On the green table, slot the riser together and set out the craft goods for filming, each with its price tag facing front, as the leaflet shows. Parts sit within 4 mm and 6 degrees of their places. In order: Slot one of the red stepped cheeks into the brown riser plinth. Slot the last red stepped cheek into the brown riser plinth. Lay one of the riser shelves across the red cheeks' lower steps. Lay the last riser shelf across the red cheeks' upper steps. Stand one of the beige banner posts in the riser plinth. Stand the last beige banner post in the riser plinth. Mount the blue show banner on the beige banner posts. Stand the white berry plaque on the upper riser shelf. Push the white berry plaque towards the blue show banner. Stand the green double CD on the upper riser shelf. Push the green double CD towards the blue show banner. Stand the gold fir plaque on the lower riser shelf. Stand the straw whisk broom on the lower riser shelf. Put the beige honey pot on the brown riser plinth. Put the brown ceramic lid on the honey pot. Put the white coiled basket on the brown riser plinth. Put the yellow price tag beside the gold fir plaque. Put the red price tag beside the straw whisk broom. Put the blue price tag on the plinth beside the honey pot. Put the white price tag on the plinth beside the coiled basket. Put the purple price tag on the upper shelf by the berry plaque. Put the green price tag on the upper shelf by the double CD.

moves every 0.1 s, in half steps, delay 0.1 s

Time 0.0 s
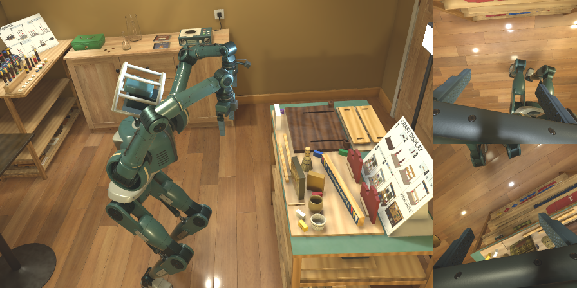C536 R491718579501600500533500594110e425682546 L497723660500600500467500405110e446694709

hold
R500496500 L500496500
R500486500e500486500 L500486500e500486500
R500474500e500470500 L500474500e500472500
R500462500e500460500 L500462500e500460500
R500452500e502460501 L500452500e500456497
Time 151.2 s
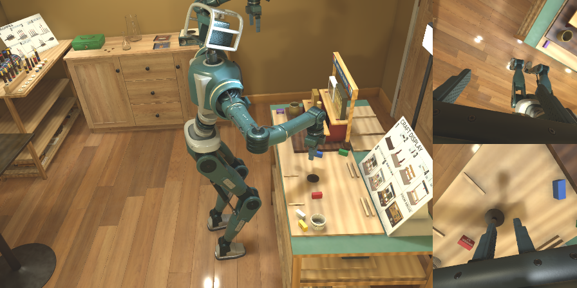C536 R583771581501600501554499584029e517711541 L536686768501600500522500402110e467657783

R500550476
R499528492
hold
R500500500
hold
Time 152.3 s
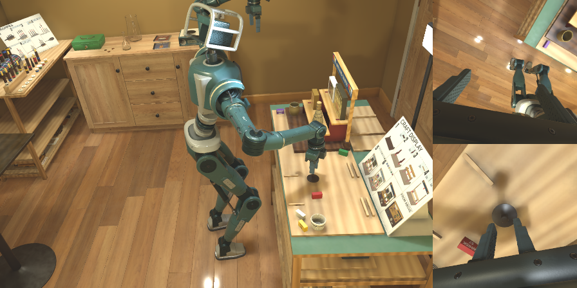C536 R583781574501600500554499584029e515712540 L536686768501600500522500402110e467657783

hold
R500516500
R500532497500498500500
R500534497
R501528498
R500522500
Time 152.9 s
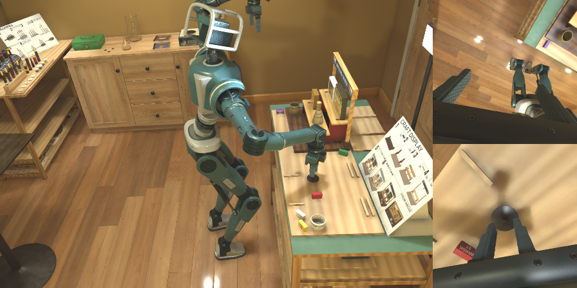C536 R583786573501600500553499585029e516712541 L536686768501600500522500402110e467657783

R500516500
R500510500
hold
hold
R500498500500500500480
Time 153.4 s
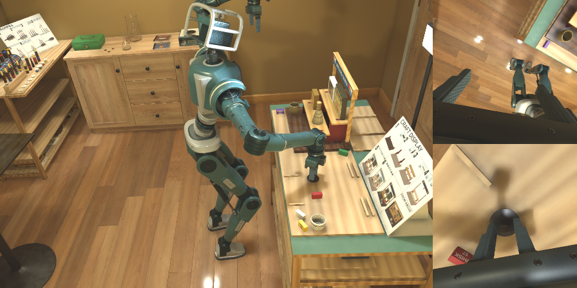C536 R583790573501600500553499585029e517712541 L536686768501600500522500402110e467657783

hold
hold
hold
hold
hold
R500500500500500500494
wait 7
R500476503
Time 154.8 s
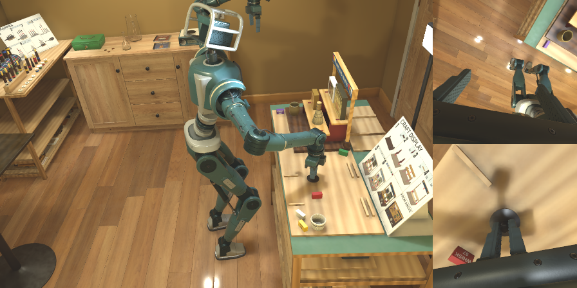C536 R583790573501600500553499585014e517712541 L536686768501600500522500402110e467657783

R499450510
R500434534
R501432561
R502438584
R503448598
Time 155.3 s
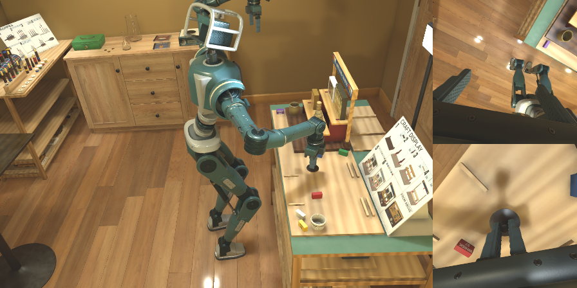C536 R583777580501600500553499585014e518711541 L536686768501600500522500402110e467657783

R503458605e569468527 Le498500499
R503464605
R503466605
R500472608
R503472608
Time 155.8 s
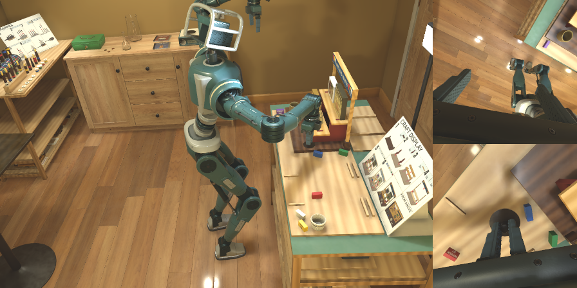C536 R583765608501600500553500585014e535704549 L536686768501600500522500402110e467657783

R503472608e573462565
R503474608e570460573
R504474609500500500500
R503476608
R501478609
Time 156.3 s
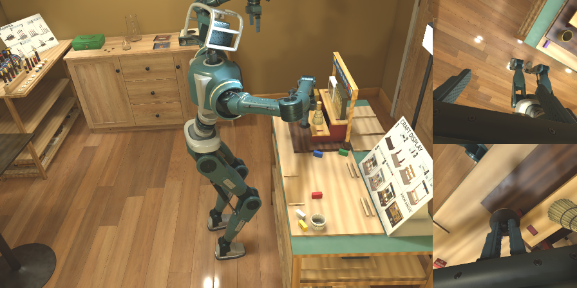C536 R583758638500600500553500585014e555694568 L536686768501600500522500402110e467657783

R501478609e547476593
R503480610e540476598
R503484610e533482600
R500490611
R502498612
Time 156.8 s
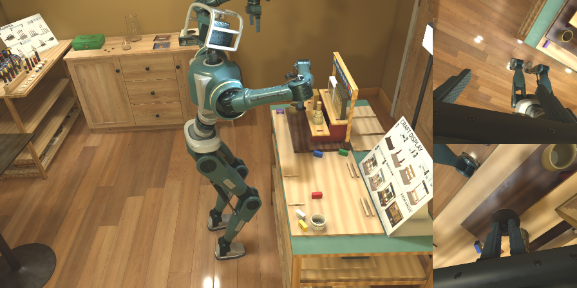C536 R583753668500600500553500585014e567688594 L536686768501600500522500402110e467657783

R501508609
R503524605501502498500
R502540599
R502550581
R502552559e499530560
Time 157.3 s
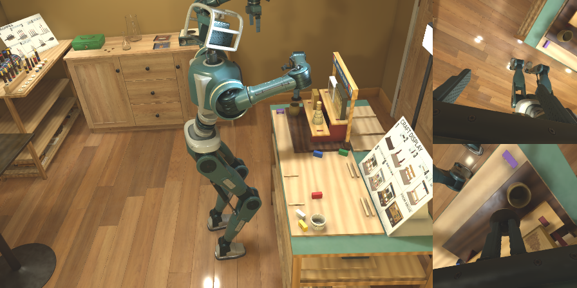C536 R583757697500600500554500584014e571692623 L536686768501600500522500402110e467657783

R503546534e499522536
R501538514e500516518
R502522504
hold
hold
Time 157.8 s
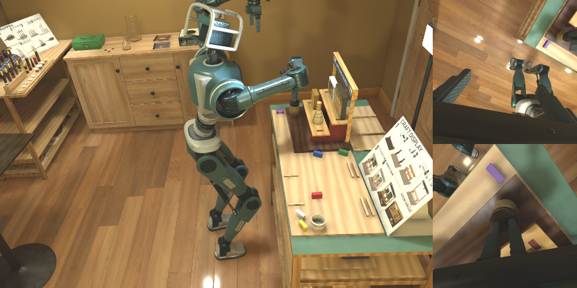C536 R583768706500600501554499584014e571697632 L536686768501600500522500402110e467657783

hold
R498502499
R498506499502498501500
R500510500
R500510500
R500510500
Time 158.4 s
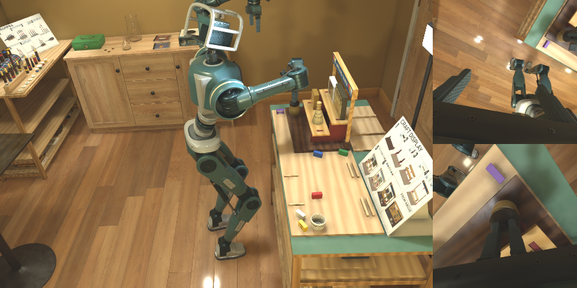C536 R582769706500600501553499585014e571698632 L536686768501600500522500402110e467657783

R500510500
R500510500
R500510500
R500508500
R500500500
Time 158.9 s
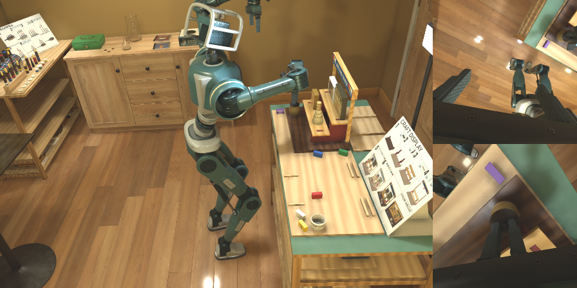C536 R582772706500600501553499585014e571699632 L536686768501600500522500402110e467657783

hold
hold
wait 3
R500500500500500500510
hold
hold
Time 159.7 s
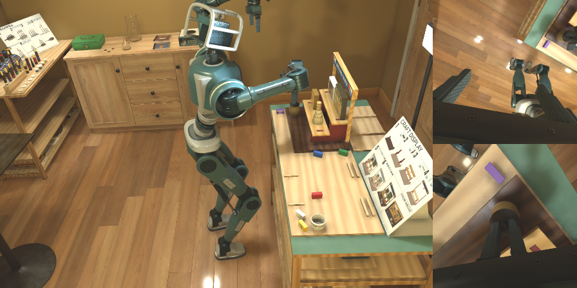C536 R582772706500600501553499585019e571700632 L536686768501600500522500402110e467657783

hold
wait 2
R500482500
R500466494500502500500
R498458475500508500500
R495456451500514500500
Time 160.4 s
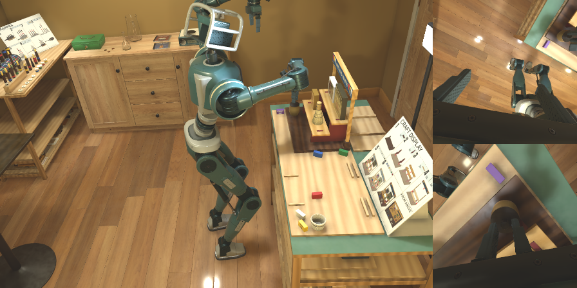C536 R582768705500600501554499584024e571698631 L536686768501600500522500402110e467657783

R496456425500520500500
R493458410500522500500
R492462401499522502500
R492466398499522502500
R492472396499522502500e477478401
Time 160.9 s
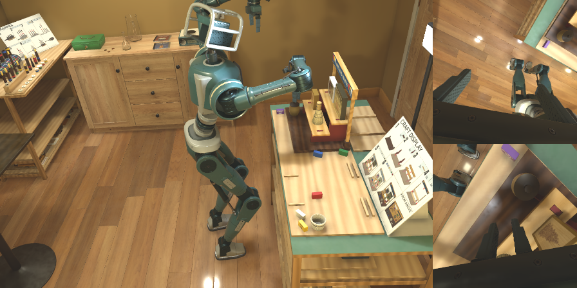C536 R581757685500600502567499574024e571690610 L536686768501600500522500402110e467657783

R492476396499522502500e470480403
R491478397499522502500
R493480397500524500540
R493484397500524500540
R493486397499524502540
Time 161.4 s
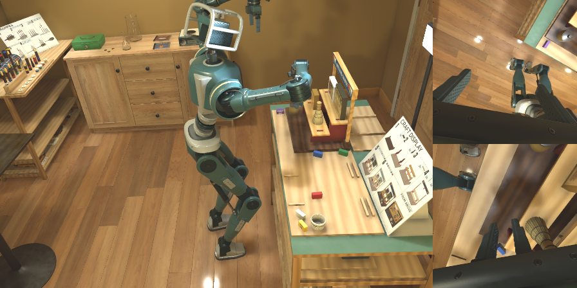C536 R580750658500600502581499558024e562686583 L536686768501600500522500402110e467657783

R493488397497524500540
R493490397497524500500e437516420
R492492398499524502500e433520424
R492494398499526502500e431528430
R495498398499526502500
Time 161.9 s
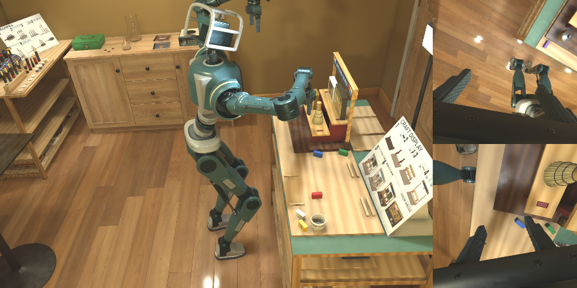C536 R578747629500600501593499538069e546691560 L536686768501600500522500402110e467657783

R495498398500526500500
R495500398500526500500
R493502397497526500500
R495504398497526500500
R496506400497526500500
